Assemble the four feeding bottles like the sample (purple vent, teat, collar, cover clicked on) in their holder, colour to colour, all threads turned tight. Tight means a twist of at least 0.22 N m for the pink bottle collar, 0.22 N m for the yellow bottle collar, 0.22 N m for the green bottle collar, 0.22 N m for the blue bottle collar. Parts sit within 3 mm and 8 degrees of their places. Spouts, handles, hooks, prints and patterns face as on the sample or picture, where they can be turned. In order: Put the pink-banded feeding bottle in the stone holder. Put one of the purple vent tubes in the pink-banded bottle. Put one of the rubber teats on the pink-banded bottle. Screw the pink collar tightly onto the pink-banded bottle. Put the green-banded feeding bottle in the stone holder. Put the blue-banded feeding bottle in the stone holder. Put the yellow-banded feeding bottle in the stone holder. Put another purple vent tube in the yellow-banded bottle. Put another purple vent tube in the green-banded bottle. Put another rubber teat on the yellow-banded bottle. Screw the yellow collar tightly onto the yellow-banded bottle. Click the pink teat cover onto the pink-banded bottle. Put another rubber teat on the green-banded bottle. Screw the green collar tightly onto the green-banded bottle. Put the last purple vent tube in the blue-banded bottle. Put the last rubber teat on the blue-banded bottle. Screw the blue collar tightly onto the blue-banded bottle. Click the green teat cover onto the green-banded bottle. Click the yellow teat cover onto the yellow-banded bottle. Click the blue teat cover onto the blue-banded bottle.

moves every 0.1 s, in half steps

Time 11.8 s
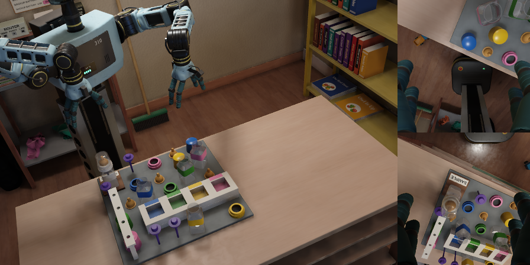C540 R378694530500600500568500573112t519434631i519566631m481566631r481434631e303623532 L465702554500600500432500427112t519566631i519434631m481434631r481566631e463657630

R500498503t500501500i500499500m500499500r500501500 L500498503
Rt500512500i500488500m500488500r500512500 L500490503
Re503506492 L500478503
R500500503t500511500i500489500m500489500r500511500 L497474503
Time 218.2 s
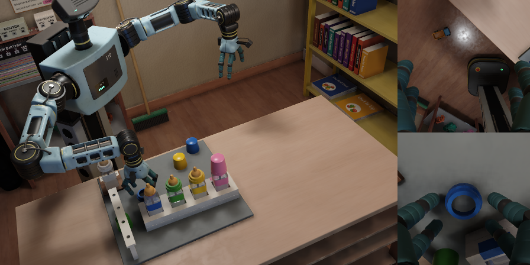C540 R418758494500600500599500486053t519465631i519535631m481535631r481465631e344695477 L509707601500600500454500411112t519566631i519434631m481434631r481566631e467669663

R497546500499498499500t500505500i500495500m500495500r500505500
R499530501t500505500i500495500m500495500r500505500
Rt500505500i500495500m500495500r500505500
R499506501t500505500i500495500m500495500r500505500
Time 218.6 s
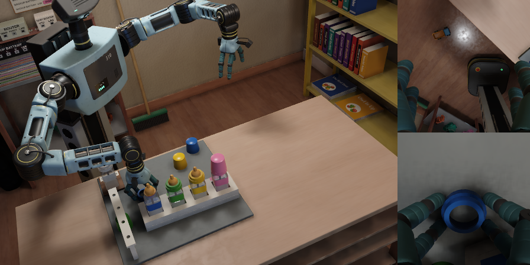C540 R418764494500600500599500487042t519471631i519529631m481529631r481471631e344697477 L509707601500600500454500411112t519566631i519434631m481434631r481566631e467669663

R499502501500500500500t500501500i500498500m500501500r500505500
Rt500504499i500495499m500495499r500505499
Rt500509498i500486497m500487497r500512497
Rt500514496i500479494m500479494r500519494
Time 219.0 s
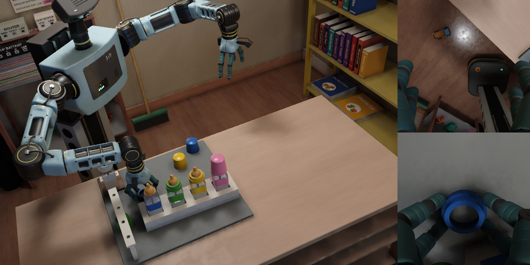C540 R418764494500600500599500487038t519473631i519528631m481528631r481473631e344697477 L509707601500600500454500411112t519566631i519434631m481434631r481566631e467669663

Ri500478493m500479494r500520494
R496496501
R496474501500502500500i500480494
R497446500500506500500i500480494
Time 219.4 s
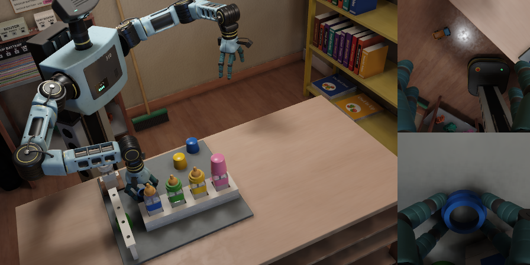C540 R418762494500600500599500486036t519474631i519527631m481527631r481474631e344697477 L509707601500600500454500411112t519566631i519434631m481434631r481566631e467669663

R499406501500512500500
R499376501500516500500
R502352496500522500500
R505340488499524501500e516456494
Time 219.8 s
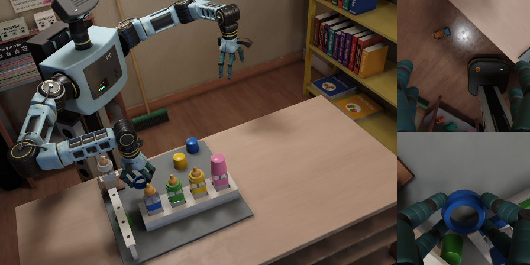C540 R418743493501600500597499477036t519474631i519527631m481527631r481474631e343692476 L509707601500600500454500411112t519566631i519434631m481434631r481566631e467669663

R517340468499526501500
R529350445500526503500
R544380415501528501500
R555412394501526501500
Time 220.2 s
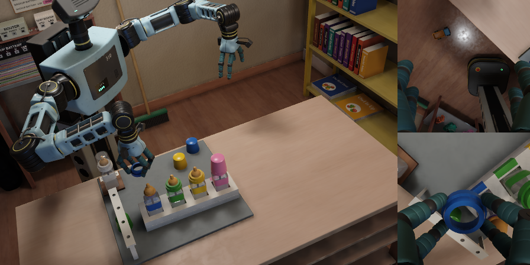C540 R423721484500600500593500464036t519474631i519527631m481527631r481474631e348686476 L509707601500600500454500411112t519566631i519434631m481434631r481566631e467669663

R555454394500524500500
R548486409497520500500
R530502438
hold
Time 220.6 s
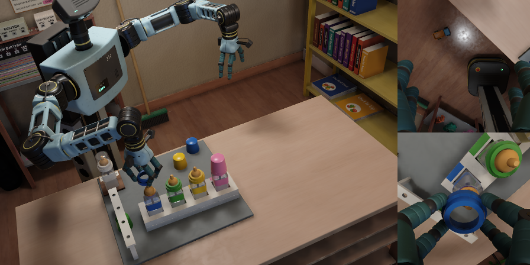C540 R430718470499600500589501455036t519474631i519527631m481527631r481474631e357685476 L509707601500600500454500411112t519566631i519434631m481434631r481566631e467669663

hold
R500500497
hold
hold
R499516501500486500500
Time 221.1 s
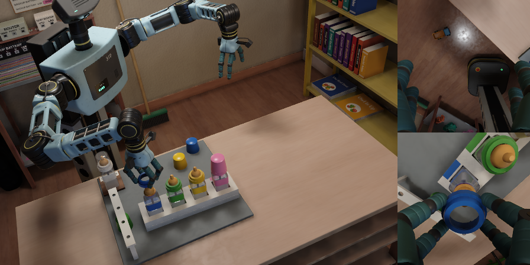C540 R431719469500600499589500454036t519474630i519527631m481527631r481474631e358685476 L509707601500600500454500411112t519566631i519434631m481434631r481566631e467669663

R499534501500472500500
R499550501500460500500
R499554501499456499500
R499554501499462499500
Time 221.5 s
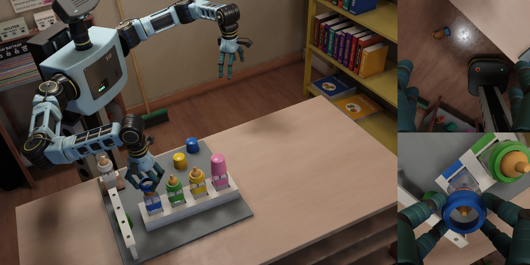C540 R431725469500600499595500470036t519474631i519527631m481527631r481474631e356687476 L509707601500600500454500411112t519566631i519434631m481434631r481566631e467669663

R499550501499470499500
R499542501
R499532501
hold
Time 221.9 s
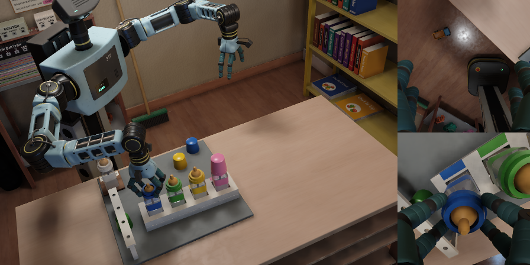C540 R431732469500600499598499483036t519474631i519527631m481527631r481474631e355689476 L509707601500600500454500411112t519566631i519434631m481434631r481566631e467669663

hold
R499504501
hold
hold
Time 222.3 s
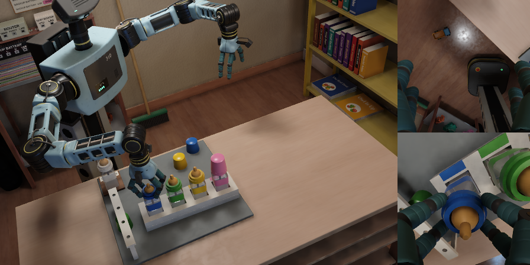C540 R431733469501600499599499483036t519474630i519527631m481527631r481474631e355689476 L508707601500600500454500411112t519566631i519434631m481434631r481566631e467669663

R499504501500548500500
R499504501500598500500
R499504501500638500500
R499504501501654499500
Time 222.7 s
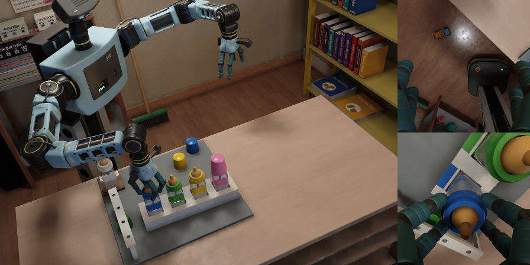C540 R431733469500600499579499439036t519474630i519527631m481527631r481474631e355690476 L509707601500600500454500411112t519566631i519434631m481434631r481566631e467669663

R499504501501660499500
R499504501500662500500
R499504501500664500500
R499504501500664500500
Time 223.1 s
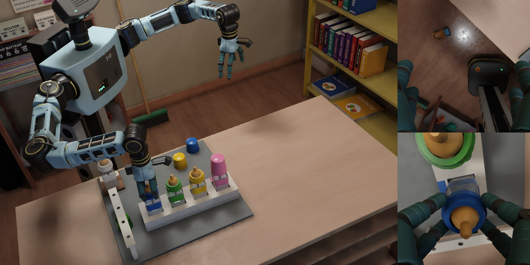C540 R431733469500600499504499400036t519474630i519527631m481527631r481474631e356691476 L509707601500600500454500411112t519566631i519434631m481434631r481566631e467669663

R497504500500664500500e506498500
R497504500500664500500
R497504500500666500500
R497504500500666500500
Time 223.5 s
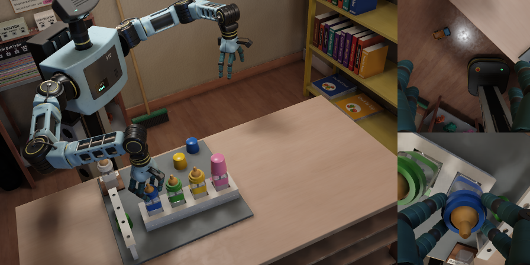C540 R431733469499600500426499433036t519474630i519527631m481527631r481474631e356690476 L509707601500600500454500411112t519566631i519434631m481434631r481566631e467669663

R497504500500664500500
R499504501500664500500
R499504501500664500500
R499504501500664500500
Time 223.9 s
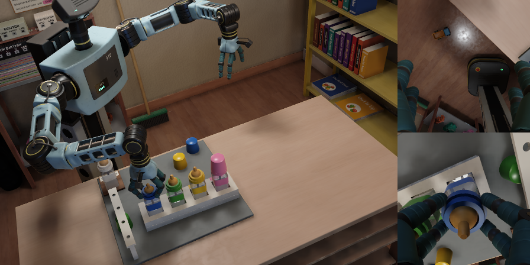C540 R431733469500600500401500515036t519474630i519527631m481527631r481474631e356691477 L509707601500600500454500411112t519566631i519434631m481434631r481566631e467669663

R497504500500664500500
R497504500500664500500
R497504500500664500500
R499504501500664500500
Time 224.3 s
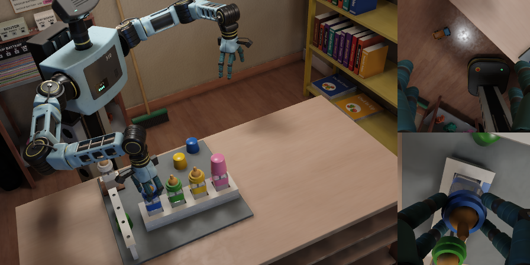C540 R431733469501600500448500586036t519474630i519527631m481527631r481474631e356692477 L509707601500600500454500411112t519566631i519434631m481434631r481566631e467669663

R499504501500664500500
R499504501500664500500
R499504501501664499500
R499504501501664499500e503500500
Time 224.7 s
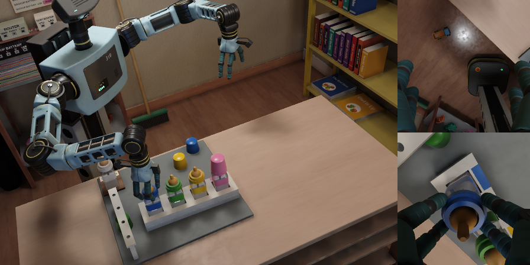C540 R431733469501600500533500594036t519474630i519527631m481527631r481474631e356693477 L509707601500600500454500411112t519566631i519434631m481434631r481566631e467669663

R499504501500664500500
R499504501500660500500
R499504501500638500500
R499504501500608500500t499508498i501485496m501485496r501514496
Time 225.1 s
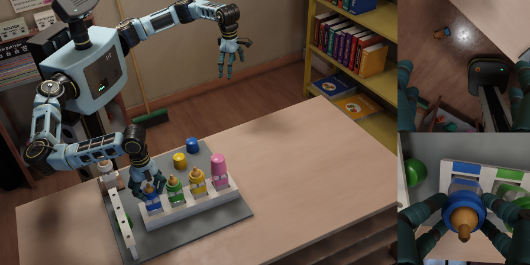C540 R431733469501600499591500541036t519474630i519527631m481527631r481474631e356693477 L509707601500600500454500411112t519566631i519434631m481434631r481566631e467669663

R499502501500568500500t500503500i500495499m500495499r500505499
R499500501500532500500t500499500i500501500m500501500r500499500
R499500501500490500500t500497500i500503500m500503500r500497500
R499500501501454499500t500496500i500505500m500505500r500495500
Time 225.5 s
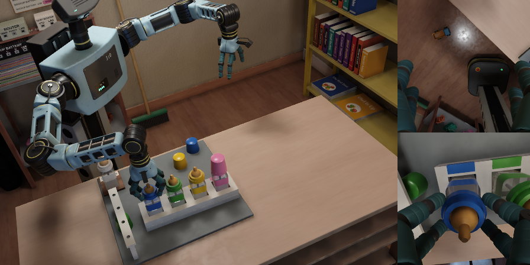C540 R431734469501600499596500526041t519472631i519529631m481529631r481472631e356693477 L509707601500600500454500411112t519566631i519434631m481434631r481566631e467669663

R499500501500414500500
R499498501500382500500
R499496501500362500500t500498500r500498500
R499498501500354500500
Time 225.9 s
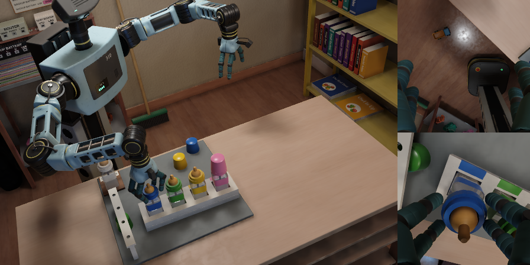C540 R431734469501600500563499577047t519469631i519532631m481532631r481468631e356693477 L509707601500600500454500411112t519566631i519434631m481434631r481566631e467669663

R499498501500350500500
R499500501500350500500
R499498501500348500500t499499500
R499498501500348500500
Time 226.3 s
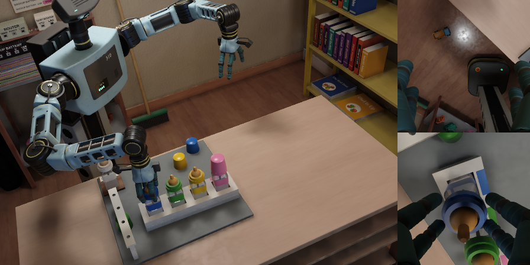C540 R431734469501600501487499599048t519468631i519532631m481532631r481468631e356693477 L509707601500600500454500411112t519566631i519434631m481434631r481566631e467669663

R497498503500348500500
R497498503500348500500
R499500501500348500500r500499500
R499500501500348500500
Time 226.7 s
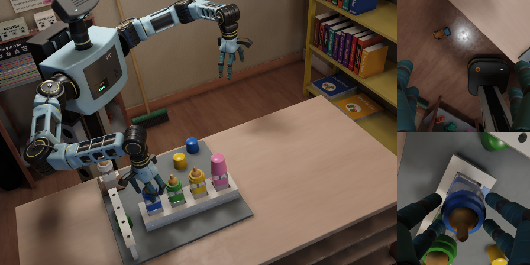C540 R431734469500600501418499558049t518467631i519532631m481532631r481468631e356692477 L509707601500600500454500411112t519566631i519434631m481434631r481566631e467669663

R499500501500348500500
R499498501499350499500
R499498501499350499500
R499498501500348500500e500492500
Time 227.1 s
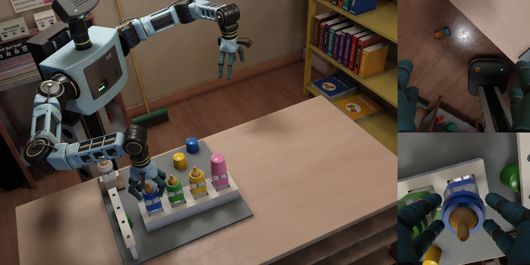C540 R431734469499600500402499480049t518467631i519532631m481532631r481467631e356692477 L509707601500600500454500411112t519566631i519434631m481434631r481566631e467669663

R499498501500348500500
R499498501500348500500
R499498501501348499500
R497500503500348500500
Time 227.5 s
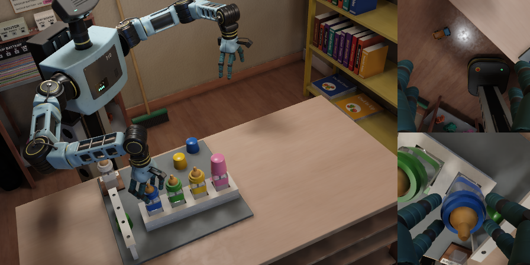C540 R431733469499600500449499414049t518467631i519532631m481532631r481467631e356691477 L509707601500600500454500411112t519566631i519434631m481434631r481566631e467669663

R497500503500348500500
R497498503500348500500
R499498501500348500500
R499498501500350500500
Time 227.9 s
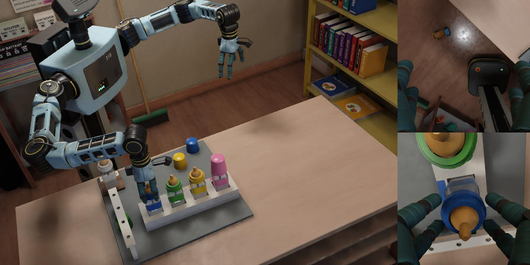C540 R431734469500600499528499404049t518467631i519532631m481532631r481467631e356690476 L509707601500600500454500411112t519566631i519434631m481434631r481566631e467669663

R499498501500350500500
R499498501500352500500
R499498501500370500500
R499500501500394500500t500505500i500495500m500495500r500505500
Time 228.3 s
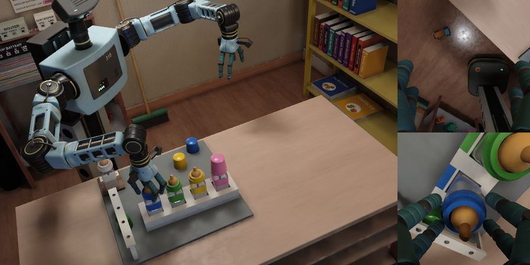C540 R431733469500600499587499450049t518467631i519532631m481532631r481467631e355690476 L509707601500600500454500411112t519566631i519434631m481434631r481566631e467669663

R499500501500430500500
R499500501500460500500
Rt500504500i500495500m500495500r500504500
Rt500499500i500500501m500499500r500499500
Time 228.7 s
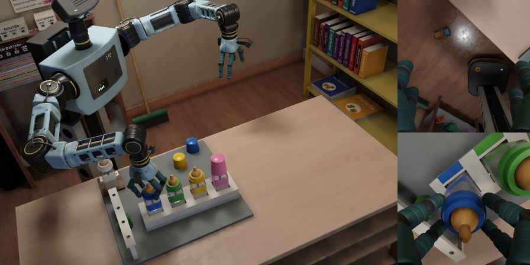C540 R431734469500600499596499472041t518472631i519529631m481528631r481471631e355690476 L509707601500600500454500411112t519566631i519434631m481434631r481566631e467669663

Rt500504499i500493499m500493499r500507499
Rt500509498i500485496m500486497r500515497
Rt500514496i500479493m500480494r500521494
Rt500513497i500481494
R497498503500508500500t500509498i500487496m500487496r500514496
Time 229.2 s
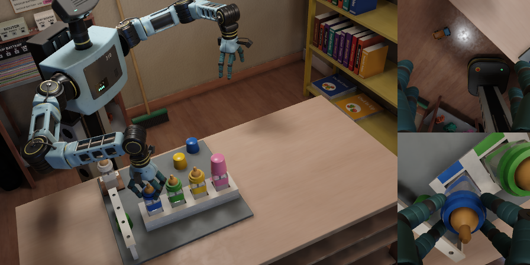C540 R431734469500600499596499472037t519473630i519526631m481526631r481473631e355690476 L509707601500600500454500411112t519566631i519434631m481434631r481566631e467669663

R497498503500548500500t500507499i500488497m500488497r500512497
R499500501500594500500
R499500501500632500500t500508499i500486497m500487497r500513497e506498500
R499500501500650500500t500510498i500484496m500485496r500515496
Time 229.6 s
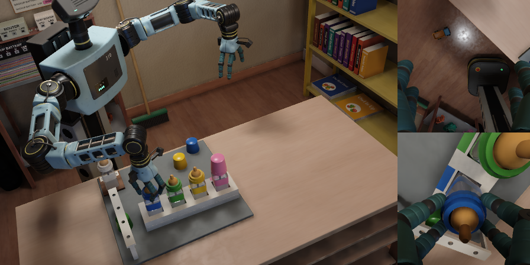C540 R431734469500600499572500430037t519473631i519527631m481526631r481473631e355690476 L509707601500600500454500411112t519566631i519434631m481434631r481566631e467669663

R499500501500656500500t500511497i500482495m500483495r500518495
R499500501500658500500t500512497m500482495
R499500501500658500500
R499500501500660500500i500482494
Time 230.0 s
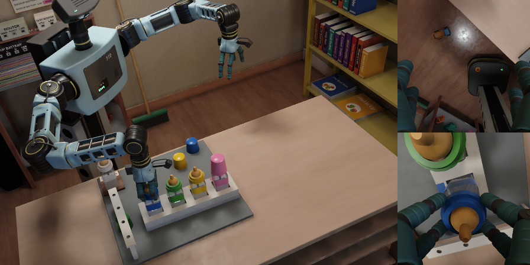C540 R431734469499600500495500400037t519473630i519526631m481526631r481473631e356690476 L509707601500600500454500411112t519566631i519434631m481434631r481566631e467669663

R499500501500660500500
R499500501499660499500
R499500501497658500500
R499500501499658501500
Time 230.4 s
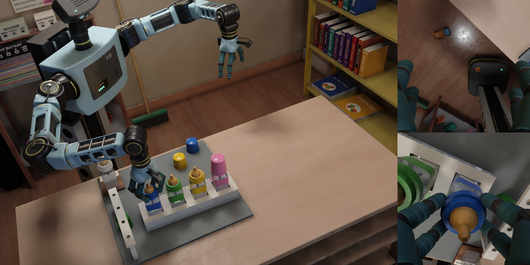C540 R431734469499600500421499439037t519473630i519526631m481526631r481473631e356691477 L509707601500600500454500411112t519566631i519434631m481434631r481566631e467669663

R499500501500660500500
R500500500500660500500
R499500501499660499500
R499500501500660500500e500498500
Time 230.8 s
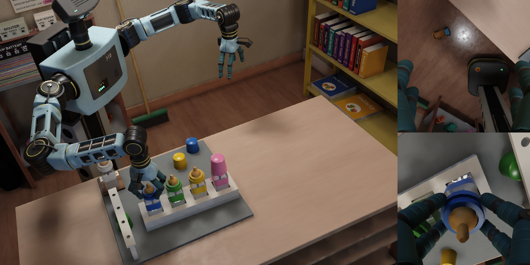C540 R431734469500600501402499521037t519473630i519526631m481526631r481473631e356692477 L509707601500600500454500411112t519566631i519434631m481434631r481566631e467669663

R499500501500660500500
R500500500500660500500
R499500501499658501500
R499500501499658501500
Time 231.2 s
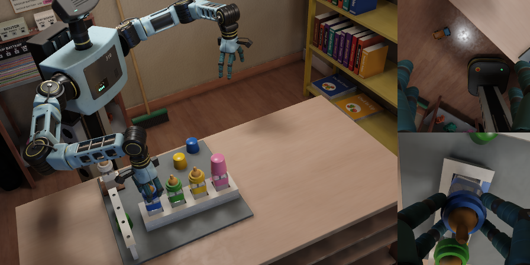C540 R431734469500600501452499588037t519474630i519526631m481526631r481473631e356692477 L509707601500600500454500411112t519566631i519434631m481434631r481566631e467669663

R499500501499658501500
R497500500500660500500
R497500500500660500500
R497500500500660500500
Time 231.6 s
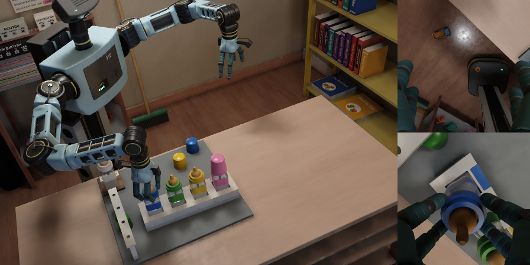C540 R431734469501600500536499593037t519474630i519526631m481526631r481473631e355693477 L509707601500600500454500411112t519566631i519434631m481434631r481566631e467669663

R499500501500660500500
R499500501500656500500
R499500501500634500500i501482494m501482494r501518494
R499500501500604500500t499508498i501486496m501486496r501514496
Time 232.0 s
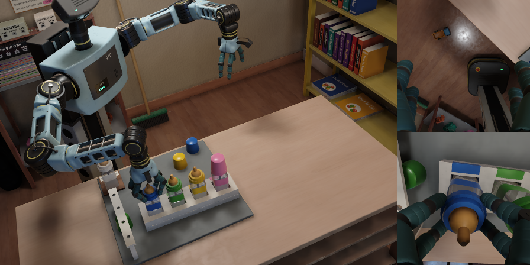C540 R431734469501600500592499539037t519473630i519526630m481526631r481473631e356694477 L509707601500600500454500411112t519566631i519434631m481434631r481566631e467669663

R499498501500564500500t500503499i500495499m500495499r500505499
R499498501500528500500t500499500i500501500m500501500r500499500
R499498501500488500500t500497500i500503500m500503500r500497500
R499498501500452500500t500496500i500504500m500504500r500496500
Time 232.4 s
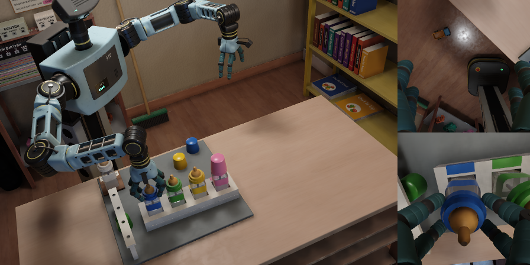C540 R431734469501600500597499526042t519471630i519529631m481528631r481471631e356694477 L509707601500600500454500411112t519566631i519434631m481434631r481566631e467669663

R499498501500412500500
R497498503500378500500
R497498503500356500500i500502500m500503500
R499498501500348500500r500499500
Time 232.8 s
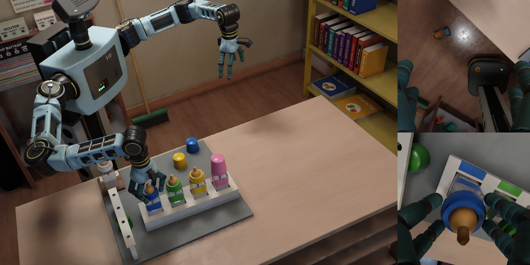C540 R431734469501600500562499578046t519469630i519531631m481531631r481469631e356694477 L509707601500600500454500411112t519566631i519434631m481434631r481566631e467669663

R499498501500344500500t500499500r500499500
R499498501500342500500e500492500
R499500501499342499500t500499501
R499498501499342499500
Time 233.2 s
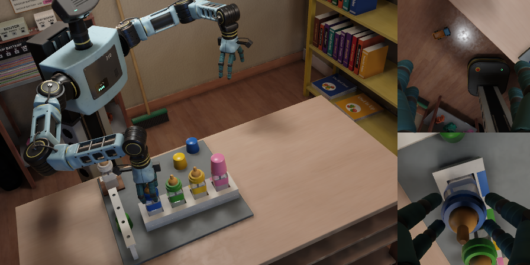C540 R431734469500600501482499598048t519467631i519532631m481532631r481468631e356693477 L509707601500600500454500411112t519566631i519434631m481434631r481566631e467669663

R499498501500342500500i500501501
R499498501500342500500
R499500501500342500500
R499500501500342500500
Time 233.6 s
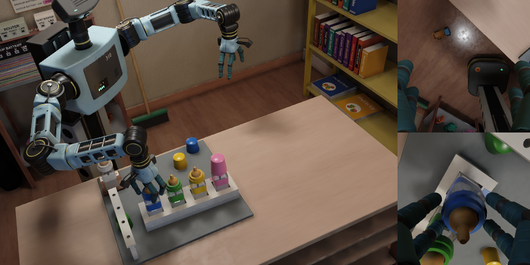C540 R431734469500600501414499551049t519467631i519533631m481532631r481468631e356692477 L509707601500600500454500411112t519566631i519434631m481434631r481566631e467669663

R499498501500342500500
R499498501500344500500
R497498503500364500500
R497498503500390500500t500505500i500495500m500495501r500505501
